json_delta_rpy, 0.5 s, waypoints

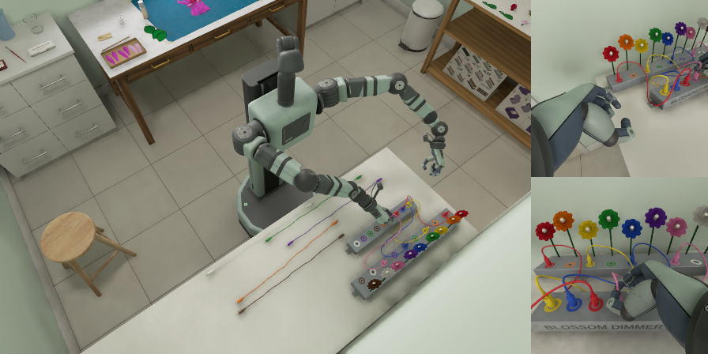R 607 183 61, 28 72 -64, 94 -35 2, 0, tips 16 30 90, 16 44 92, 5 37 53, -9 36 47. L 544 446 97, 0 -64 -76, -100 0 0, 12, tips 14 -22 91, 15 -57 91, 5 -37 63, -9 -34 55. Base. Camera 860 -624 1570, -43 27 -86, 57 82 -3

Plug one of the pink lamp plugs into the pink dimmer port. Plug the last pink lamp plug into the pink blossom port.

{"right": {"position": {"x": -6.5, "y": 0.9, "z": -23.8}, "rotation": {"roll": -0.4, "pitch": 0.5, "yaw": 0.2}, "thumb": {"thumb_x": -0.5, "thumb_y": 5.9, "thumb_z": -2.2}, "index": {"index_x": 1.5, "index_y": -6.8, "index_z": -3.7}, "middle": {"middle_x": 0.0, "middle_y": 0.0, "middle_z": 0.4}, "ring": {"ring_x": 0.0, "ring_y": 0.1, "ring_z": 0.0}}, "left": {"position": {"x": 0.4, "y": 0.1, "z": -0.4}, "rotation": {"roll": 0.0, "pitch": 0.1, "yaw": 0.0}, "thumb": {"thumb_x": 0.1, "thumb_y": -0.1, "thumb_z": 0.0}, "index": {"index_x": -0.1, "index_y": -0.3, "index_z": 0.1}, "middle": {"middle_x": 0.0, "middle_y": -0.1, "middle_z": -0.4}, "ring": {"ring_x": 0.0, "ring_y": 0.0, "ring_z": 0.1}}, "base": {"forward": -0.1, "left": 0.0, "turn_left": 0.0}}
